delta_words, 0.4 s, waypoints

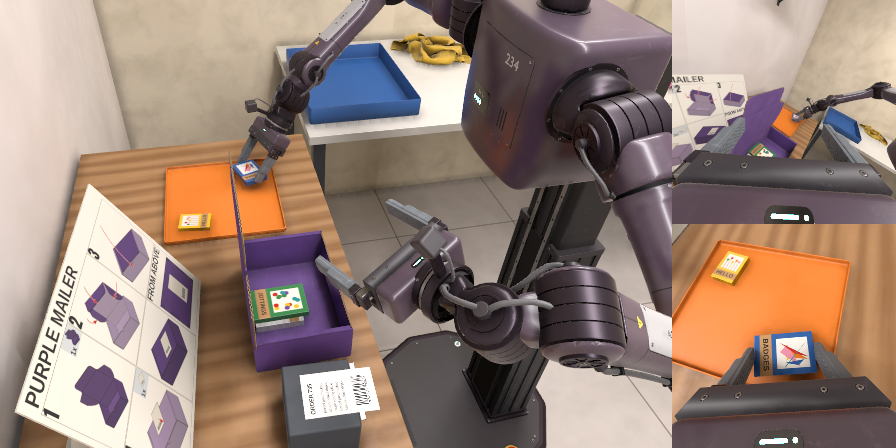R -188 783 1108, -50 80 -33, -54 0 84, 84. L 47 450 495, -60 18 78, 73 -27 63, 110. Base. Camera 816, 2 65 76, 100 -3 0

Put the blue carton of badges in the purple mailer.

R right 17 up 52 near 62 cw 2 close 8 L right 1 tipaway 0 B500500500
